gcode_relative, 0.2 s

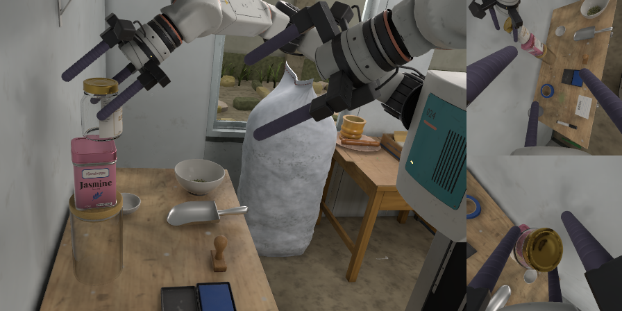R 849 -20 388, 73 21 -65, 62 18 76, 80. L 581 163 455, 54 -55 -63, -84 -39 -38, 116. Camera 754 679 617, -22 -88 -42, -98 19 12

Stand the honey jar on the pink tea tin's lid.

T1 G91 G1 X11.7 Y4.0 Z-11.0 A0.4 B0.2 C0.1 S40.2
T2 G91 G1 X-0.3 Y0.2 Z0.1
